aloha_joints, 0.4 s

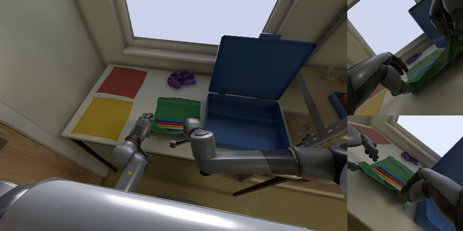R joints 47 45 -94 120 -3 -71 105, 434 9 876, 10 12 -99, 98 13 12, 0, tips 15 42 123, 24 49 124, 6 50 126, -13 47 121. L joints -35 4 -20 116 -9 -9 8, 454 172 859, 58 -13 -81, -80 9 -59, 38, tips 17 -20 124, 26 -74 125, 6 -74 124, -15 -74 121. Torso joints 734. Base. Head 10 56. Camera 120 12 1476, 55 10 -83, 17 -99 0
[-0.609, 0.072, -0.352, 2.021, -0.165, -0.161, 0.136, 0.39, 0.017, -0.020, 0.124, 0.026, -0.074, 0.125, 0.006, -0.074, 0.124, -0.015, -0.074, 0.121, 0.816, 0.784, -1.647, 2.102, -0.060, -1.231, 1.830, 0.00, 0.015, 0.042, 0.123, 0.024, 0.049, 0.124, 0.006, 0.050, 0.126, -0.013, 0.047, 0.121, 0.734, 0.000, 0.000, 0.000, 0.173, 0.978]

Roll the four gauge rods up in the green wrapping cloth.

[-0.611, 0.073, -0.352, 2.025, -0.165, -0.161, 0.137, 0.39, 0.017, -0.019, 0.124, 0.026, -0.074, 0.125, 0.006, -0.074, 0.124, -0.015, -0.074, 0.121, 0.816, 0.785, -1.647, 2.103, -0.060, -1.232, 1.830, 0.00, 0.020, 0.068, 0.111, 0.023, 0.032, 0.117, 0.006, 0.040, 0.121, -0.012, 0.047, 0.121, 0.734, 0.000, 0.000, 0.000, 0.172, 0.978]
